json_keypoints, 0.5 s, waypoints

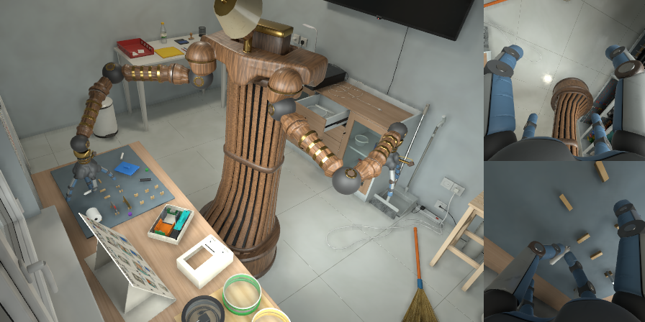R 678 -477 46, 2 0 -100, 17 99 0, 6, tips 0 -13 178, 122 0 174, 0 12 179, -122 0 174. L -153 714 211, 0 0 -100, 66 75 0, 195, tips 0 110 179, 110 0 179, 0 -110 179, -110 0 179. Base. Camera 1322 837 1279, -66 -42 -62, -58 82 6
{"right": {"points": [675.9, -477.2, 166.2, 675.5, -490.0, 46.2, 679.9, -464.8, 46.2], "thumb": [0.0, -12.9, 178.4], "index": [122.2, -0.1, 174.0], "middle": [0.3, 12.3, 178.6], "ring": [-121.7, -0.1, 174.1]}, "left": {"points": [-152.7, 714.2, 330.6, -81.5, 794.6, 210.3, -223.7, 632.8, 210.9], "thumb": [0.0, 109.7, 178.9], "index": [109.8, 0.0, 178.8], "middle": [0.0, -109.8, 178.8], "ring": [-109.8, 0.0, 178.8]}, "base": [0.0, 0.0, 0.000]}

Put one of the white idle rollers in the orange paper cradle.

{"right": {"points": [667.3, -473.2, 175.0, 667.1, -483.3, 55.0, 670.9, -463.6, 55.0], "thumb": [0.0, -7.9, 175.6], "index": [121.3, -0.1, 174.5], "middle": [0.4, 5.3, 175.0], "ring": [-121.2, -0.1, 174.3]}, "left": {"points": [-152.4, 714.2, 330.9, -81.4, 794.6, 210.5, -223.5, 632.8, 211.2]}, "base": [0.1, -0.1, 0.000]}
